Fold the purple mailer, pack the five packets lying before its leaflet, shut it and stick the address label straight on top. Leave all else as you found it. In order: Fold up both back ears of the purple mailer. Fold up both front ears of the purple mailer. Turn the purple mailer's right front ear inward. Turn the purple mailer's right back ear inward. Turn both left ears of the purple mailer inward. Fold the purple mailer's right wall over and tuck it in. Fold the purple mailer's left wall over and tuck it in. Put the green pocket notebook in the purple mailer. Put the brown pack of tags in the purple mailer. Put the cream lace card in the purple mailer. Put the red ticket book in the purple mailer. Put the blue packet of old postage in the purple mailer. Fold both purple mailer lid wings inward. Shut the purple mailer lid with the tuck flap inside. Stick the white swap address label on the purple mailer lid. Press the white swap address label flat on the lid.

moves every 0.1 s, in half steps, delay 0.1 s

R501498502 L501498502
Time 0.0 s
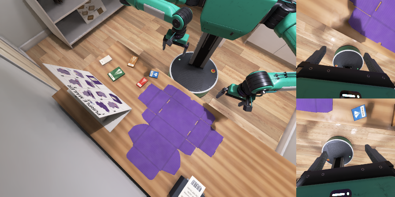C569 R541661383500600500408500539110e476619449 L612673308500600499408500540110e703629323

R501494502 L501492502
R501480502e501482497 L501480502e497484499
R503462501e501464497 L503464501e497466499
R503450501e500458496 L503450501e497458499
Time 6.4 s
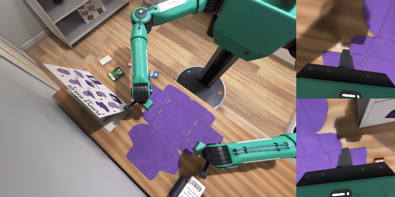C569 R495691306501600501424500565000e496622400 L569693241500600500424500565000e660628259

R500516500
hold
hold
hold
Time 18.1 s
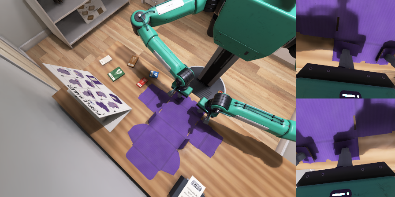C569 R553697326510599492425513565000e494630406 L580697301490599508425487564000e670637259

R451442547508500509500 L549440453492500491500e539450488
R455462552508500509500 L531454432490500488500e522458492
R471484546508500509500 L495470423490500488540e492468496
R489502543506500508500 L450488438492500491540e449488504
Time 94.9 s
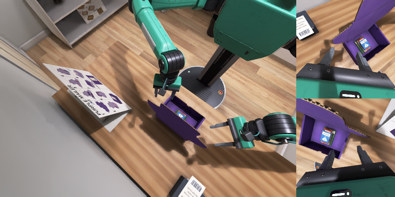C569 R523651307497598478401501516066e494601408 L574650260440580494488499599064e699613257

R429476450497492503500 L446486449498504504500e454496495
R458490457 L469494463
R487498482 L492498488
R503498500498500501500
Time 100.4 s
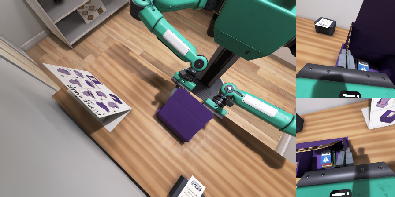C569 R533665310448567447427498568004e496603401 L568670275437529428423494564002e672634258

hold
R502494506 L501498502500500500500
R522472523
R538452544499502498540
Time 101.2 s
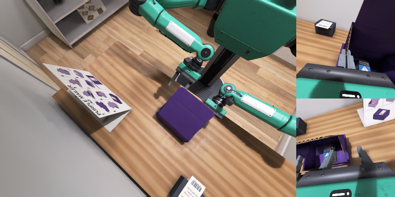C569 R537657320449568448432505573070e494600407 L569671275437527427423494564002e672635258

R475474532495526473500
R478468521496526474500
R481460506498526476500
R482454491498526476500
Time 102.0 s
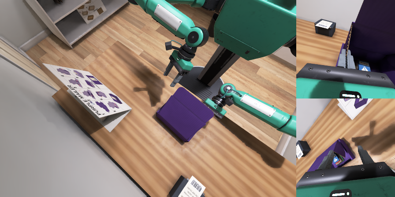C569 R527642324461584461471529591070e492597419 L569671275437527427423494564002e672635258

R497472487498516488500
R500488497
hold
hold
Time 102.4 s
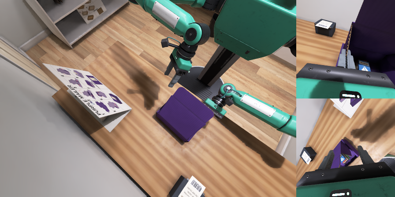C569 R526636321465587465486532594070e492595417 L569671275437527427423494564002e672635258

R505490485499512490500
R511480467500524482500
R521480456502530480500e519486442
R526486454502530480500e522486439
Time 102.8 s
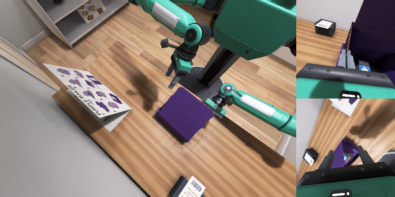C569 R527634318468589468496532595070e493594413 L569671276437527427423494564002e672635258

R531490453502530480500
R529490451502530480500
R531494453501532483500
R532498454501532483500
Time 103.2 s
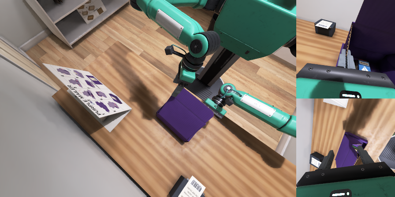C569 R533632307476594477522529593070e498592400 L569671276437527427423494564002e672635258

R533502456503530482500
R532508457504530483500
R534512460505532485500
R536516462505532485500
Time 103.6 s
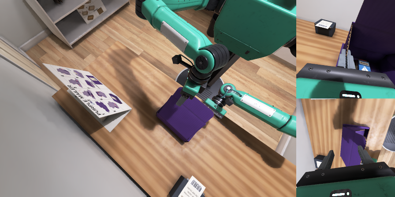C569 R540632297483597484547522586070e504593387 L569671275437527427423494564002e672635258

R537518460505532485500
R537518466502530487500
R537522495493518501500
R538528526483506514500
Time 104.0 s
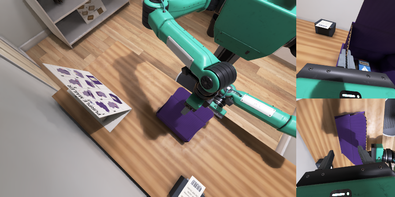C569 R548637289491599492568512573070e511595377 L569671275437527427423494564002e672635258

R531532537477500522500
R525534529474500525500
R517538520475500526500
R510542512478498524500
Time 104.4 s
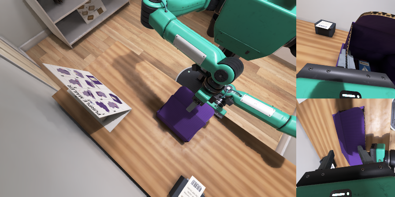C569 R554643293477595477567533567069e509595380 L569671276437525427423494564002e672635258

R501544504486498514500
R493546498
R489542493
R487536490
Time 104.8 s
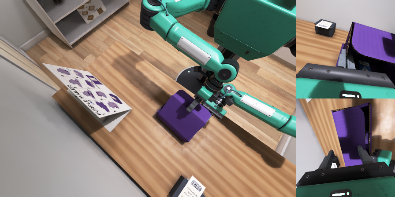C569 R555652294467588466562547562069e508598380 L569671275437526427423494564002e672635258

R490520495
hold
R497502503
hold
R498498504
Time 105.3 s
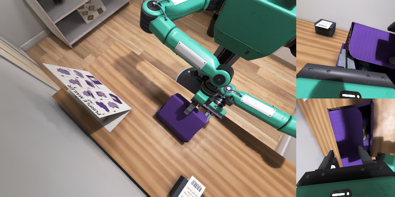C569 R553656292467588467562547563070e508601379 L569671275437526427423494564002e672635258

R508474512
R516450518
R513452515
R505472506 L501500504500500500528
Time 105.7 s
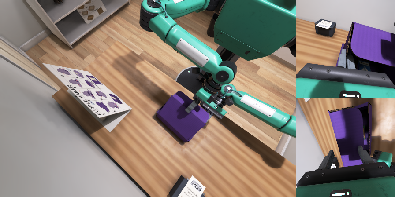C569 R555651294467589467562547563070e508598380 L569671275437527427423494564002e672635258

R500490503 L501500502
L505496506
R500498503 L528486534e504500499
R500498503500500500500 L551478557500500500484e509502498
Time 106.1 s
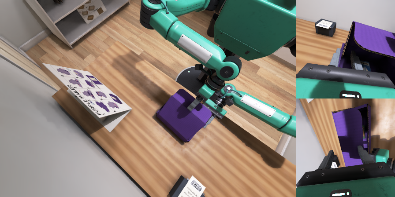C569 R556648295467589467562547563070e508596380 L569671276437527427423494564030e672635258

L555484537502504496500e527488495
L546496505505510488500
L544500487506512482500
L541500481506512482500
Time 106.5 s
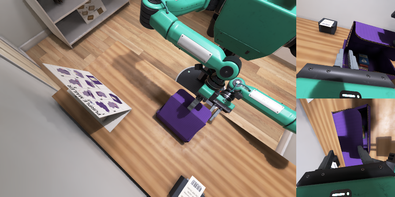C569 R556648295467589467562546563070e508596380 L579669282436531430425496566014e678633257

L541500465514506480500
L544500447522502476500e588444501
R501502502 L542498438526500475500
R503506503 L535496439526500475500
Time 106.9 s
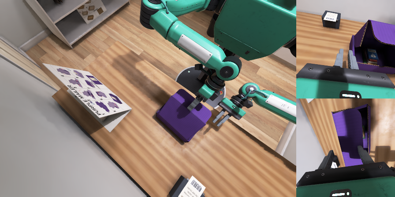C569 R556648295467589467562546563070e508596380 L588669274438547437429500570014e696624257

R502508506 L517498443529502475500
R502506506 L497500447530502477500
R502506506 L475502453530502480500
R501508504 L461504457531504481500e465470493
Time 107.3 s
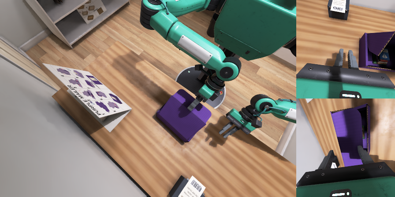C569 R556649295467588467562547563070e508597380 L593669261448569450429498571014e707615258

R501508504 L455504459531504481500e448472492
R502506506 L455504457531502481500e445482491
R504506507e500500500 L455504457531502484500e440490494
R502506506 L454504458531504484500
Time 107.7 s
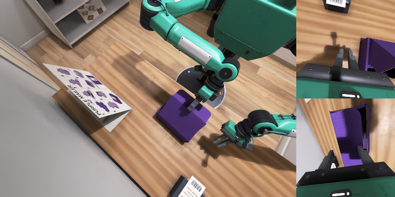C569 R557651296467589467562546563070e508598380 L584671251458585469430491571014e697609257

R502506506 L455504459531504481500
R502508506 L454504461531504481540
R501506504 L452508468530504483540
R501506504 L452512478531504484540
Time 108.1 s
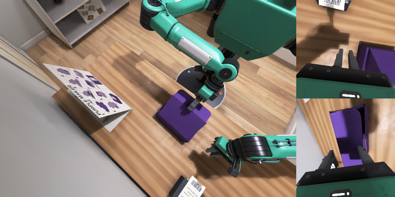C569 R557653296467589467562546563070e508598380 L574672241469595492431483570027e682609256

R501506504 L452516493531506484540
R501508504 L448520507530508483528
R502506506 L446526520528508481500
R502506506 L445528528528508484500e376532537
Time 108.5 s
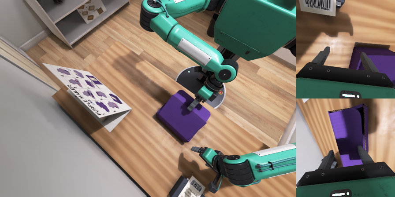C569 R557654297467589467562546563070e508598380 L563676238482597516431476569090e661614258

R501506504 L441532542527508485500e374532549
R501506504 L436530554522508486500
R501506504498500501500 L435526571515504490500
R502510506 L438524582506502495500
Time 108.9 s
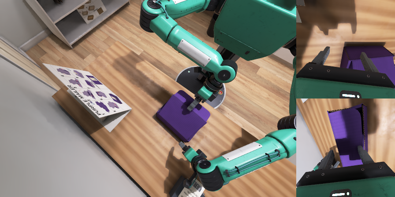C569 R558656297467589467562546563070e508599380 L550683246495593537433470567090e636621268

R504508505 L442520583503502497500
R503508503 L448518581e446512538
R503508503 L477512562
R503506503 L508502538
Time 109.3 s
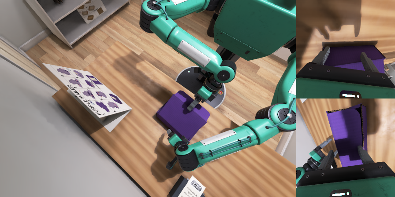C569 R558658297467588467562547563070e508600379 L537688263498591541433469567090e624625276

L520498514
R503500500 L511496504500500500500
hold
hold
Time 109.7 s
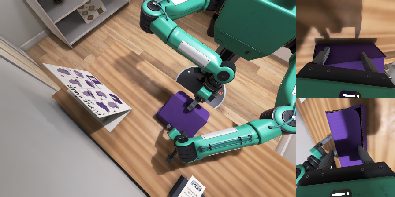C569 R558658298467588467562547563070e508600379 L538688268498592540432469567090e627624273

R499520498500498500500
R496538495 L504498499500498500500
R492546494
R489542491
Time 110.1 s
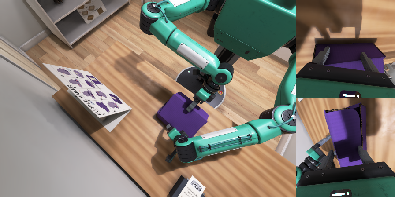C569 R558661297467588467562547563070e508603379 L538688268498592540432469567090e627624273

R488538489
R489534491
R495534494
R499532498
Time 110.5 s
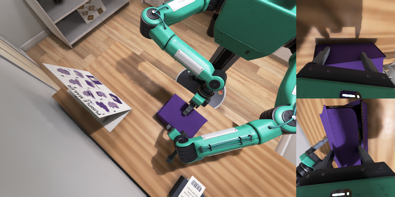C569 R556671295468589467562546563070e508608378 L538688268498592540432469566090e628624273

R501522502502500499500
R501512502505500496500 L504498499
R500510500512500487500 L512484474
R498512501522500479500 L520470446
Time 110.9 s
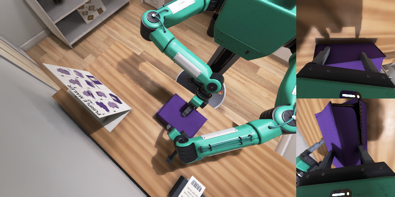C569 R556675295468589468562545564071e508610378 L538688267498592540432469566090e628624273

R498512501528500474500 L530462433497502500500
R503512503526500472509 L536464438492508499500
R508510506522500476500 L544464444486512499500
R512506511517500483515 L551468454482516500460e533466477
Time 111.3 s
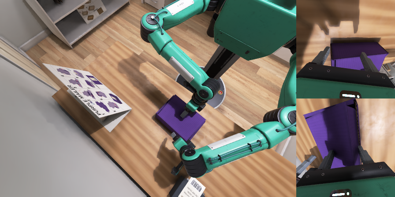C569 R555678295484597484568523570075e508614378 L544682255499593538434471569090e630621272

R514504514517500486500 L553470460479518500460
R514502514518500484500 L553472463479520500460
R509504511517500483500 L552474466479520500463
R504504505517500483500 L550476466479518500500
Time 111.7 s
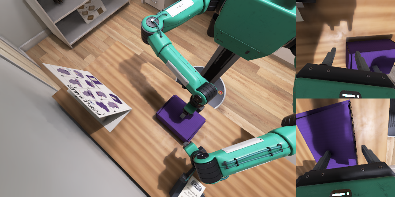C569 R558679297496600496569506572091e508616377 L555675245503597524443482580050e640614266

R500504503517500483500 L550474466480518498500
R500506503517500483500 L547478468480518498500e535470489
R500510503 L528484481e519480494
R500512503
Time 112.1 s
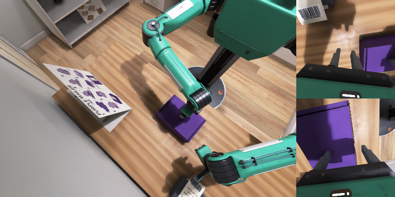C569 R558680297508599508569488572090e509619376 L565671238505600508455495589030e650607262

R498508501502502499500
hold
hold
R500482503 L502500493488514502506
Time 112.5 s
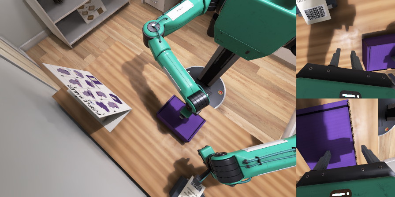C569 R558681297510599509569486571090e510620375 L566670237506600507456497590030e651606261

R497460503500498500500 L502500487480526504500
R490460506496484498500 L504496486478530505500
R478478511495472497500 L505494488478530505500
R472492513492466496500 L504496486477528507500
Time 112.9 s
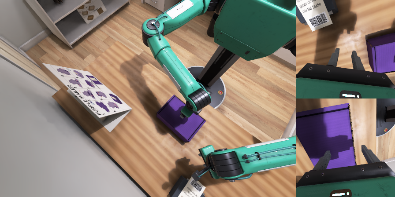C569 R557675297509599509565487574090e509618376 L566670234504600495470506595036e654605260

R469494513490464495460 L503500485477528507500
R471494512490464495460 L505500485477530504500
R469492510492464496460 L505498485477530504500e520494496
R471492512492464496460 L504498486478530505500e520494496
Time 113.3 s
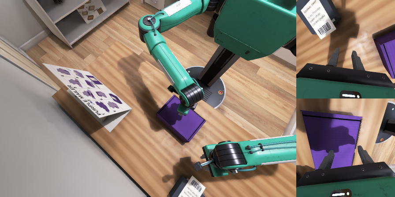C569 R550674299511599505544491590059e505618382 L567670231497597478490522597036e660604259

R471492512490464495460 L504496486478528505500e523496496
R471494512490464495477 L505498485477528507500e525500495
R471494512492464496500 L504498486477530507500e527500495
R471492512492464496500 L505500485478530505500
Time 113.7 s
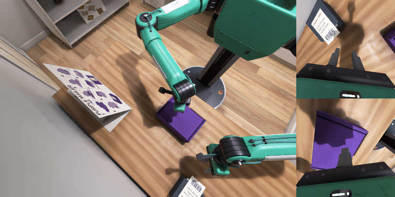C569 R544673301513599501517496598000e501619388 L568670227486592463510538592036e666602258

R471492512492464496500 L504498483478530505500
R471492512490464495500 L503498485478530505500
R471494512490464495500 L504498486477528507500
R471494512492466496500 L504498486477528507500
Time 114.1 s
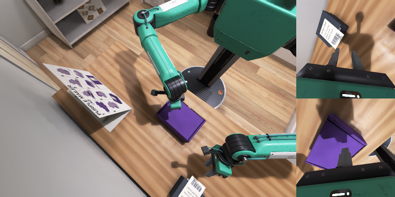C569 R538671303516599499490503599000e498620393 L569670223474584453528553580036e673602257

R471494512492466496500 L504500486478530505500
R471492512492464496500 L504504483478530505500
R471494512490464495500 L500512482478528505500
R471494512490464495500 L494532481484520503500e502518499
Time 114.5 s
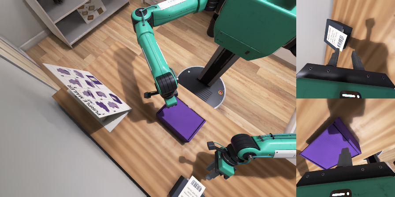C569 R531670306520598497465510593000e496621398 L569671220459575447541567562036e681604256

R472494511492466496500e495498515 L490546482491510502500
R482494507496480498500 L492532491496504501500
L499510498498502501500
hold
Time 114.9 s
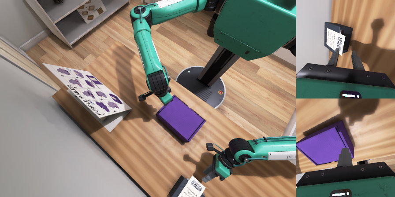C569 R525669307523597496446516582000e495621402 L568678216453570446546572553036e680608256

hold
hold
hold
L498496501
hold
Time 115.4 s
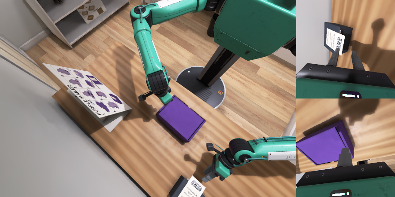C569 R525669307523597496446516582000e495621402 L568678216453569446546572552036e681608256

hold
hold
L486506483500502500500
L471512466500504500500
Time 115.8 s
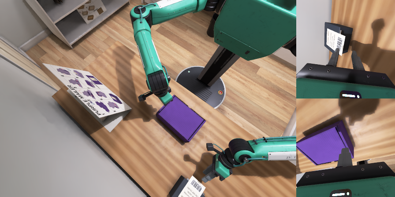C569 R525669307523597496446516582000e495621402 L567678215452569446546572552036e680608256

L468512462500504500500
L471506469
L479498478
L486494486498500501488
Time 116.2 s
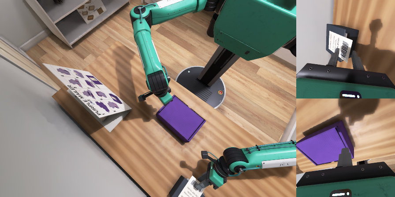C569 R525670307523597496446516582000e495621402 L561681208451570447547572551036e673610256

L494490492
L495484494498500501472
hold
hold
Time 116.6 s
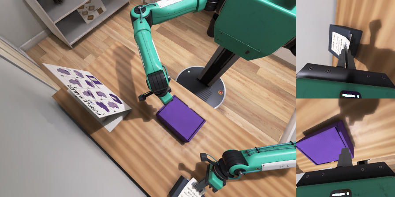C569 R525669307523597496446516582000e495621402 L559679206451569447547572551000e671610257

hold
hold
L501496502
L501492502
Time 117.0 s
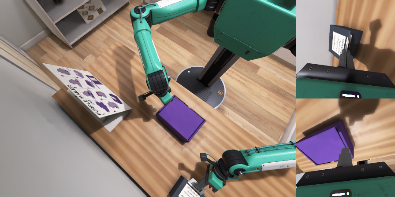C569 R525669307523597496446516582000e495621402 L559679206451569447547572551000e671610256

L501484502
L498474501
L496458498
L495444497
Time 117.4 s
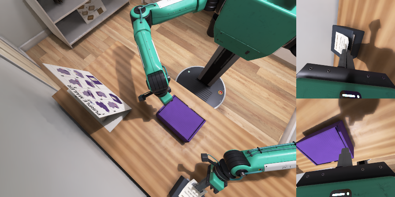C569 R525669307523597496446516582000e495621402 L559675205451569447547572551000e672609256

L496434495e493468504
L495430494e491466505
L498434501e495472504
L505442506e503476503
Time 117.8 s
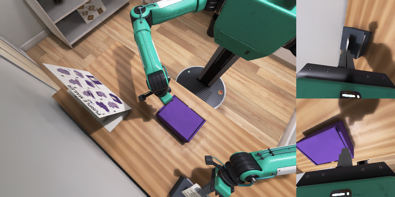C569 R525669307523597496446516582000e495621402 L558662204451569447547572551000e672602257

L505464506
L503486503
hold
hold
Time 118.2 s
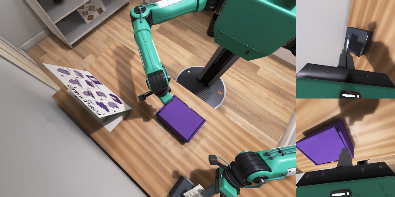C569 R525669307523597496446516582000e495621402 L558656205451569447547572551000e673598258

hold
hold
hold
L503498503
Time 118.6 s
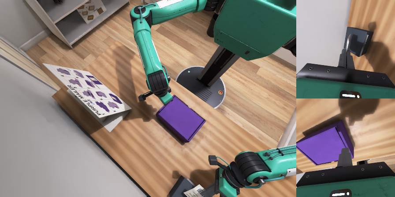C569 R525669307523597496446516582000e495621402 L558656205451569447547572551000e673598258

hold
hold
hold
R502498499497492500500 L496496548
R502498493496484498500 L488496594
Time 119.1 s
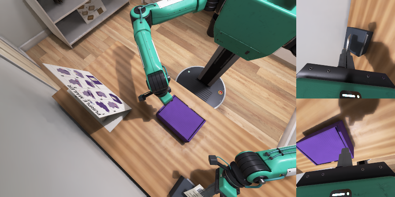C569 R525669307523597496446516582000e495621402 L558656205451569447547572551000e673598258

R501498492495480497500 L483494616
R501498492495482497500 L484496614
R501500492496482498500 L484498614500502500500e475488505
R502500490496482498500 L485498612e470484507
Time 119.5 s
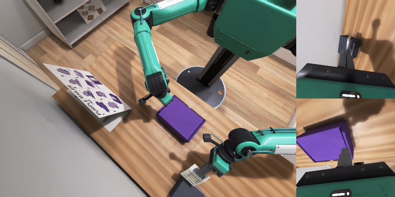C569 R525669305526597496436520574000e496622400 L555655226451569447546572551000e673597258

R502498490496482498500 L485496612
R501498492494482500500 L485498612
R501498492494482500500 L484496614
R501500492495482497500 L485498612e448490513
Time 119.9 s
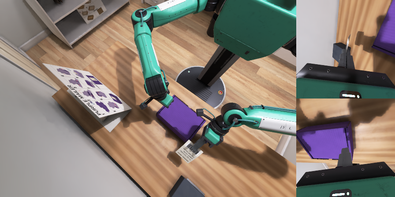C569 R525669303527596497427523564000e497622398 L552655250450569447547572551000e666594259

R502498490495482497500 L484498611e439488518
R502498490496482498500 L484496611499502498500e436490520
R504498492496482498500 L485496612e433494523
R502498493496482498500 L487502608e434496524
